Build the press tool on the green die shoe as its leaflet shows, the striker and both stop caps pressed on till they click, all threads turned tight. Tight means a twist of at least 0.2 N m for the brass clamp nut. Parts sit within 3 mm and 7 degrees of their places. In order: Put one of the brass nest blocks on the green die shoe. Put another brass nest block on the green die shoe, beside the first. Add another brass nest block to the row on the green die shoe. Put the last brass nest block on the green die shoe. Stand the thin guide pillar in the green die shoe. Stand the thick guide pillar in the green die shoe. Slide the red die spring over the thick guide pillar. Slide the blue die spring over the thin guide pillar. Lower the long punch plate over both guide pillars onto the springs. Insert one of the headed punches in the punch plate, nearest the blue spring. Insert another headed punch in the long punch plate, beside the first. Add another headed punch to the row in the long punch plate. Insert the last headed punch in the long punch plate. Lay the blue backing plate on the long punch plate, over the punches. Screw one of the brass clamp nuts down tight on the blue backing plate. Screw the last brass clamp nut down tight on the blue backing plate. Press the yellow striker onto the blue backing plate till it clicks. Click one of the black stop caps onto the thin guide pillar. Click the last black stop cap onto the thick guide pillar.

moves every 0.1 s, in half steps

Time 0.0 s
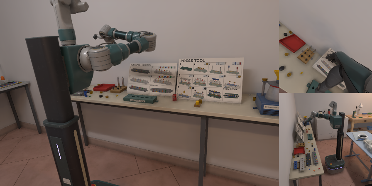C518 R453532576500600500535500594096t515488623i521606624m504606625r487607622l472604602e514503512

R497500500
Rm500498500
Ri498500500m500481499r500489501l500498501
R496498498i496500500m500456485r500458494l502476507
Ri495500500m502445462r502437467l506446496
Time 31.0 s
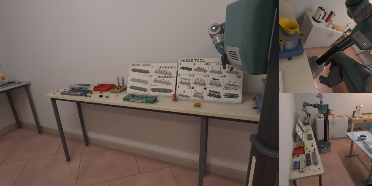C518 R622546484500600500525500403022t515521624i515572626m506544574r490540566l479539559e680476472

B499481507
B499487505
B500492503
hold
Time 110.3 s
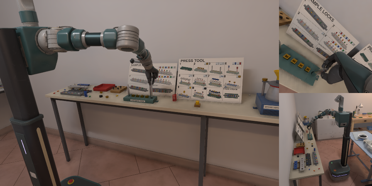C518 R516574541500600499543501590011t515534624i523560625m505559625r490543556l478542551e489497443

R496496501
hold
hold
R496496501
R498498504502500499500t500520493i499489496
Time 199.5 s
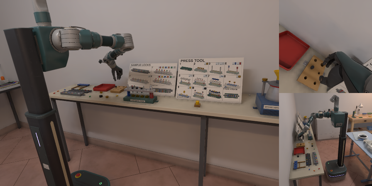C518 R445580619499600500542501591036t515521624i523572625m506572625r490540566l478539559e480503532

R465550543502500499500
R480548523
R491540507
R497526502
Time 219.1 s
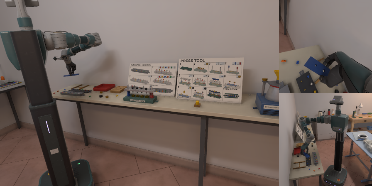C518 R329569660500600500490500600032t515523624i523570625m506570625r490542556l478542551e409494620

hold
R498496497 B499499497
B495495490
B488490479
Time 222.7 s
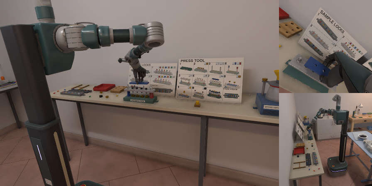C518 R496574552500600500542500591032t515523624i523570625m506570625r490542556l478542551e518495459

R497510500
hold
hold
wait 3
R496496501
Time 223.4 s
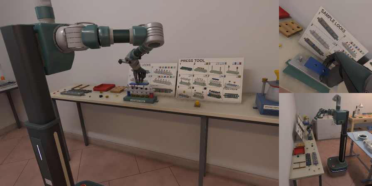C518 R496575552500600500542500591032t515523624i523570625m506570625r490542556l478542551e518496459

hold
R496496501
hold
hold
R497496500503500498500
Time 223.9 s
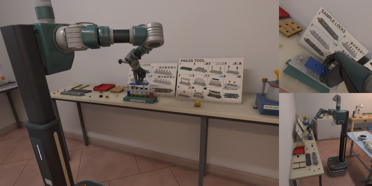C518 R495575552500600500542500591032t515523624i523570625m506570625r490542556l478542551e518496460

R496498498508502497500
R495500496509502495500
R496504495
R496506498
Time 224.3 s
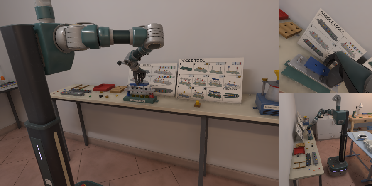C518 R495576552502600505543495590032t515523624i523570625m506570625r490542556l478542551e518497459

R497506500
R497504500
R497504500
R497506500
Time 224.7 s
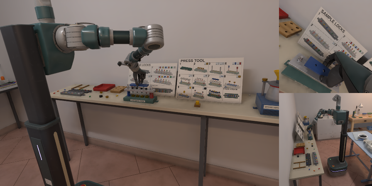C518 R495578552502600505543495590032t515523624i523570625m506570625r490542556l478542551e518498459

R497508500
R499508498
R497508500
R497508500
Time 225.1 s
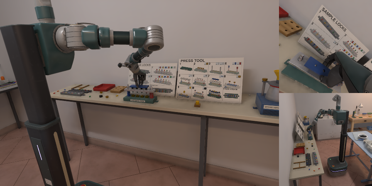C518 R495580553502600505543495590032t515523624i523570625m506570625r490542556l478542551e518499460

R496504498
R498502497
R499502498
R497502500
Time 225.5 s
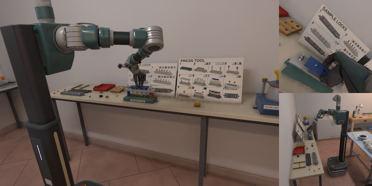C518 R495581553502600505543495590032t515523624i523570625m506570625r490542556l478542551e518500460

R497502500
hold
hold
R497496500
hold
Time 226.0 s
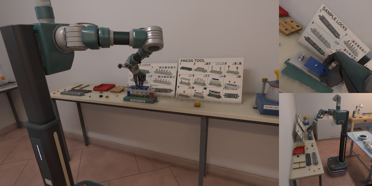C518 R495581553502600505543495590032t515523624i523570625m506570625r490542556l478542551e518500460

hold
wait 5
R497500500t502524494i499487497m500488496
R497502500t501507499i500496499m500496499
R497504500t500499500i500501500m500501500
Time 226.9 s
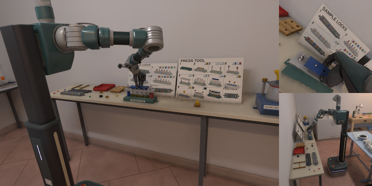C518 R495581553502600505543495590034t515522625i524570625m506570625r490542556l478542551e518500460

Rt500499500i500502500m500502500
R496504498t500499500i500502500m500502500
Rt500499500i500502500m500502500
Rt500494500i500506500m500506500r500499502l500499501
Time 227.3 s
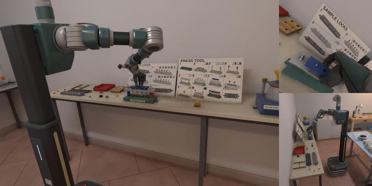C518 R495582553502600505543495590038t515520625i524573626m506573625r490542556l478542551e518500460

Rt500492500i500508500m500509500r500499504l500499504
Rt500494500i500506500m500506500l500499503
Rr500499506l501499505
hold
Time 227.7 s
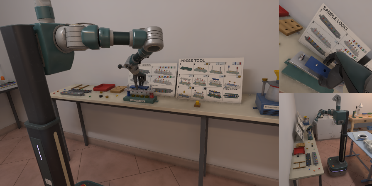C518 R495582553502600505543495590052t515513625i524580626m506580626r490541562l478540556e518500460

Rr500500504l500500503
Rr500500502l500500502
Rr500500502
R497498500l501500501
R497496500l501500501
R497492500r500500501
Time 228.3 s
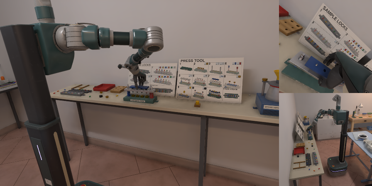C518 R495582553502600505543495590052t515513625i524580626m506580626r490541565l479540559e518500460

R497478500l500499501
R497462500
R497448500497500502500
R497446500492500503500
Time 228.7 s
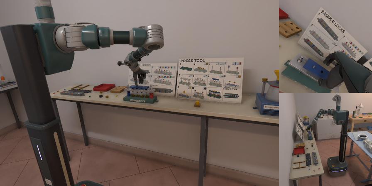C518 R495576553502600504543496590052t515513625i524580626m506580626r490541566l478539560e518497459

R497454500
R496470501496500501500
R497484500
hold
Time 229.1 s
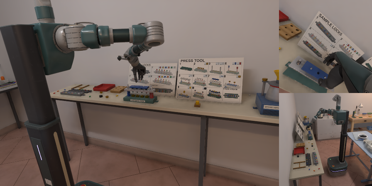C518 R495569553500600501543499590052t515513625i524580626m506580626r490541566l478539560e518494459

hold
hold
hold
hold
R498500497
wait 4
Rt500497501i499505501m500494498
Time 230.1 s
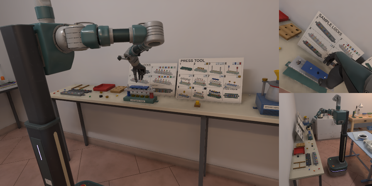C518 R495569552500600501543499590052t515513625i524580626m506580625r490541566l478539560e519494458

Rt500489501i496514501m499481487
Rt500481500i495519500m499469470
Rt500479498i494517498m500471457
Ri495512497m501484464
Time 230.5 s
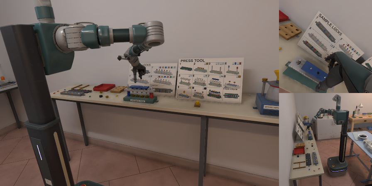C518 R495569552500600501543499590066t515492624i518601625m505546588r490541566l478539560e519494458

Ri498506498
Ri498503499m501499492
hold
Rm500500499
R496500501t501508501i500497501
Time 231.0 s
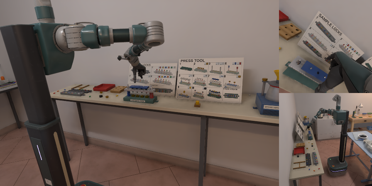C518 R495569552500600501543499590072t515488623i515606624m506543574r490541566l478539560e519494458

R479500506500504500500t500513502i500492502
R460502514500506500500t500515501i500489502
R430504527500508500500t500512500i500488501
R409506536499512498500t500510500i500489500e480506589
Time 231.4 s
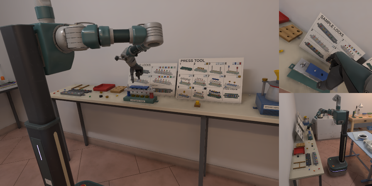C518 R488569555500600500546500589050t515504625i515594626m506544574r490541566l478539560e517495465

R389510543499514498500t500511500i500491500
R382512547500516500500t500507500i500491500
R377520547500518500500t500505500i500490500
R379524546500518500500t500503500i500491500
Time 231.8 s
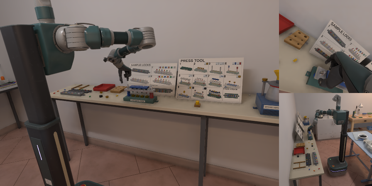C518 R466572564500600500556500583034t515514625i515581626m506544574r490541566l478539560e509499488

R379528546502518499500i500496500
R380534545502516499500t500502500i500498500
R385544544500516500500t500500499i500497499
R392552541500514500500t500505499i500492498m500500498r500500499l501500499
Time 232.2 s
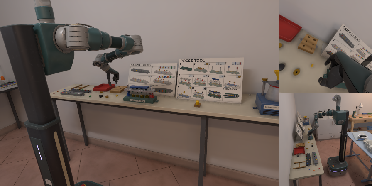C518 R442580574500600500565500576029t515516624i515576626m506544574r490541566l478539560e491508509

R410560534500512500500t500501500i500498500m500499500r500499500l501500500
R430564524502510499500t500501500i500502500m500500501
R458564515m500500501
R475558507i500502500
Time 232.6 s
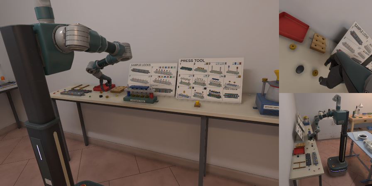C518 R427592579501600499571500571027t515518624i515575625m506543574r490540566l479539559e476517518

R491546502r500501500
R494530499501500502500
R499514498
hold
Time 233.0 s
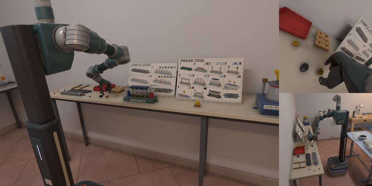C518 R426599580500600500571500571027t515518624i515576625m506543574r490540566l479539560e473521518

hold
R499500498
R499506498500496500500t500504500i500495500
R500514500500490500500
R502522499500488500500t500504500
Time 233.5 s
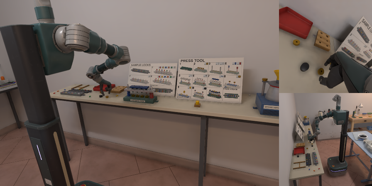C518 R427601580500600500569500573023t515520624i515572625m506543574r490540566l479539560e473521518

R500526497500490500500t500504500i500496500
R499524498i500496500
R499516498t500503500i500496500
R497508500t500503500i500495500
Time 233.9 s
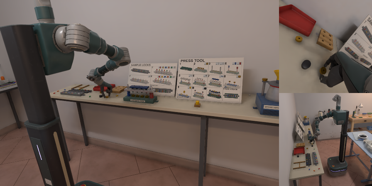C518 R427605580500600500565500576017t515524624i515568625m506543574r490540566l479539560e473523517

Rt500503500
Rt500503500i500495500
Rt500503500i500495500
Rt500504500i499500500
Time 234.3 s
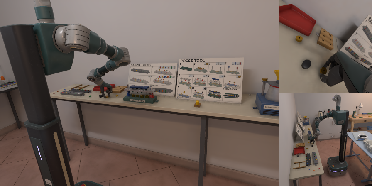C518 R427606580500600500565500576012t515527624i515564626m506543574r490540566l479539560e473524517

Rt500504499i500495498
Rt500509498i501490497m500500497r500500497l500500498
Rt501513496i503485495
Rm500500497r500500497l501500497
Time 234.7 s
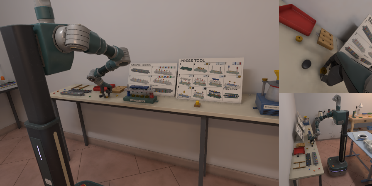C518 R427606580500600500565500576010t515528624i515562625m506544572r490540564l479539558e473524517

Rt501514496m500500497r500500497l501501497
Rm500500497r500500497
R499488498i501487496m500500497r500500497l500500498
R499472498m500500497r500500497l500500498
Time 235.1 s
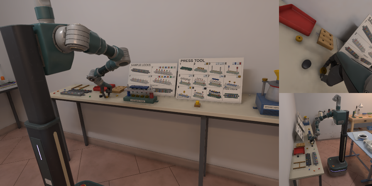C518 R427605580500600500565500576010t515528624i516562625m506544569r490540561l479540555e473523517

R508446497502492499500
R521422491500482500500m500500497r500501497l500501498
R545406483500472500500
R568406473499464498500m500500497l500501498
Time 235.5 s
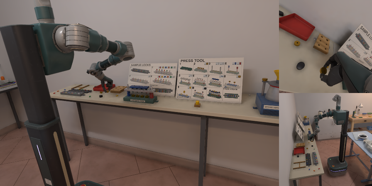C518 R431591578500600500557500582010t516528624i515563625m507544565r490541558l479540552e483513515

R589414464499456498500
R599426458498452501500m500501498r500501499l500501499
R607438455498450501500
R611448454498450501500
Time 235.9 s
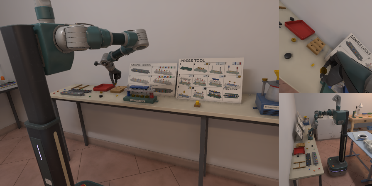C518 R451576570500600500528500596010t516528624i515563625m507545563r490542557l478541551e504498496

R614456454500450500500r499501499
R614464454500454500500
R605476456499458498500
R596488461497466500500
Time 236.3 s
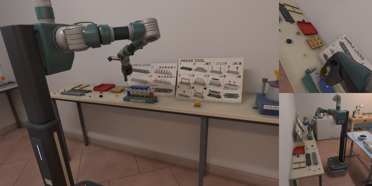C518 R471569563500600500499500600010t516528624i515563625m507545563r490543556l478542551e516488472

R575504469498474501500
R554518478500486500500
R530528487499492498500
R512530493
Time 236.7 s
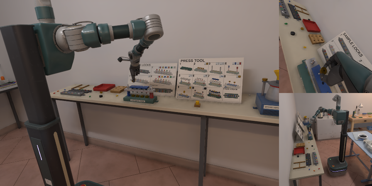C518 R486571557500600500484500599010t516528624i515563625m507545563r490543556l478542551e518487464

R500520497
R496510498
hold
hold
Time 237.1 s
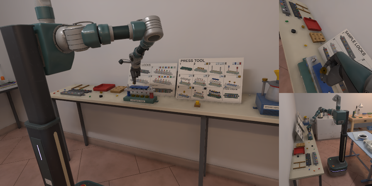C518 R487574557500600499483501599010t516528624i515563625m507545563r490543556l478542551e517488464

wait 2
R497500500
R497502500
R497506500
R496506498
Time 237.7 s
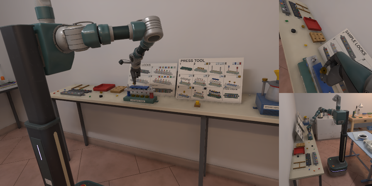C518 R487575557500600499483501599010t516528624i515563625m507545563r490543556l478542551e517489465

R496506498e500496503
R497504500
R497504500502500499500
R496506498
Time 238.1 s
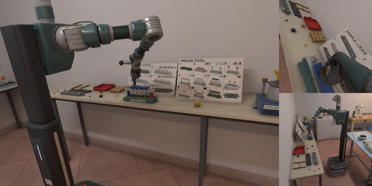C518 R487576557500600500483500599010t516528624i515563625m507545563r490543556l478542551e517488466

R496504498
R497502500
R497502500t499513497
hold
R497502500
hold
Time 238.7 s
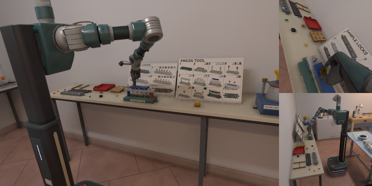C518 R487577557500600500483500599011t515528624i515562625m507545563r490543556l478542551e517489466

R497498500
hold
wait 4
R499500498500504500500
R498502497500510500500t500515496i502486496
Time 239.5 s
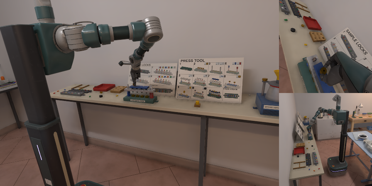C518 R487577557500600500485500599011t515528624i515562625m507545563r490543556l478542551e517489466

R498502497500526500500
R496502498500544500500
R499502498500572500500e498552497
R499502498500598500500
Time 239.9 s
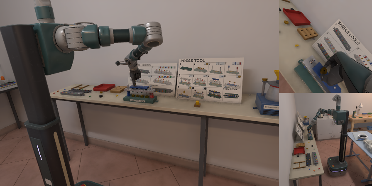C518 R487577557500600499521501598010t514528624i515562625m507545563r490543556l478542551e517495465

R500500497502614499500e485542549
R499500498500620497500e477522578
R499500498500622497500
R499500498499622498500t502516495
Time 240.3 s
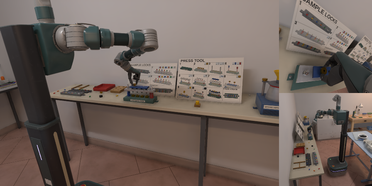C518 R487577556499600500586501551011t514528624i515562625m507545563r490543556l478542551e513501478

R498500497499620498500
R498500497499620498500
R496500495499620498500e452512578
R496502495499622498500e452480578
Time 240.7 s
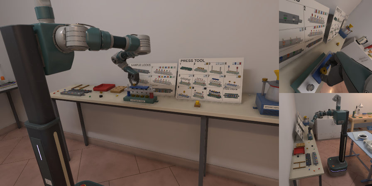C518 R487577556499600500596501471010t514528624i515562625m507545563r490543556l478542551e505507493

R496500495499620498500e454456574
R496500495498620501500e456452564
R498500497500620500500e461462551
R496500498500622500500t503516496
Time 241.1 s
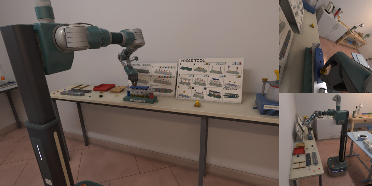C518 R487577556500600500543500410010t513528624i515562625m507545563r490543556l478542551e496498506

R496500498500622500500
R495500496501620502500
R496500498501620502500
R496502498500620500500
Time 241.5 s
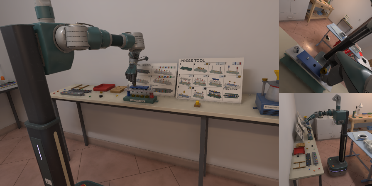C518 R486577556500600501473501404011t514528624i515562625m507545563r490543556l478542551e496503505

R496502498500622500500e534514456
R496502498501620502500
R497502500503620500500
R497502500503620500500t504516495
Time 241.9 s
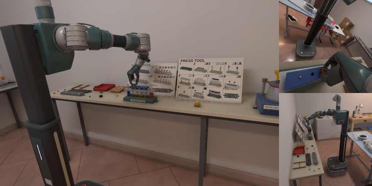C518 R486577556501600500406501465010t514528624i515562625m507545563r490543556l478542551e505505494

R497502500503622500500
R499502498501622502500
R499502498501620502500t503515496
R500502500503616500500
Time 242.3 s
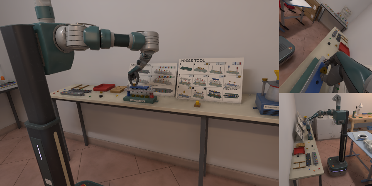C518 R486577557500600500411501545010t515529624i515563626m507545563r490543556l478542551e514504474

R499502498503600500500
R499502498502582499500
R499502498502568499500
R497502500502560499500
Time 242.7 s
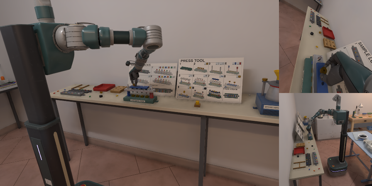C518 R487577557500600500448501585010t516529624i515563626m507545563r490543556l478542551e517498464

R496502498503538500500
hold
hold
Rt501514496
R496500498t500507498i501493498
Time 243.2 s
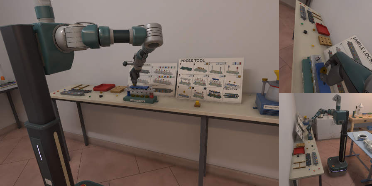C518 R487577557500600500458500591010t516529624i515563626m507545563r490543556l478542551e518496463

R496500498500496500500t500499500i500501500
R496500498500492500500
R496500498500488500500t500499500i500502500
R496498498500476500500t500498500i500502500
